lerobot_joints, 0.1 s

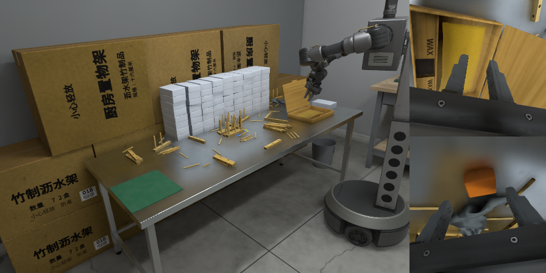R joints 65 41 -105 58 -29 -3 95, 638 -420 844, 39 10 -91, -25 97 0, 78. L joints 75 -1 -110 95 -63 -42 72, 489 -37 942, 43 -15 -89, 84 -30 45, 28. Torso joints 899. Base. Camera -90 2067 1549, 55 -74 -39, -82 -57 -7
{"right_j1.pos": 64.5, "right_j2.pos": 41.0, "right_j3.pos": -105.3, "right_j4.pos": 58.1, "right_j5.pos": -29.0, "right_j6.pos": -2.6, "right_j7.pos": 94.5, "right_grip.pos": 71, "left_j1.pos": 75.4, "left_j2.pos": -1.0, "left_j3.pos": -109.7, "left_j4.pos": 94.6, "left_j5.pos": -63.2, "left_j6.pos": -42.0, "left_j7.pos": 71.8, "left_grip.pos": 26, "t1.pos": 899.5, "forward.pos": 0.0, "left.pos": 0.0, "turn_left.pos": 0.0}

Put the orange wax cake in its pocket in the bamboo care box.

{"right_j1.pos": 63.3, "right_j2.pos": 38.8, "right_j3.pos": -104.9, "right_j4.pos": 54.5, "right_j5.pos": -28.5, "right_j6.pos": -1.9, "right_j7.pos": 94.9, "right_grip.pos": 71, "left_j1.pos": 75.4, "left_j2.pos": -0.9, "left_j3.pos": -109.7, "left_j4.pos": 94.5, "left_j5.pos": -63.0, "left_j6.pos": -42.0, "left_j7.pos": 71.7, "left_grip.pos": 26, "t1.pos": 899.5, "forward.pos": 0.0, "left.pos": 0.0, "turn_left.pos": 0.0}
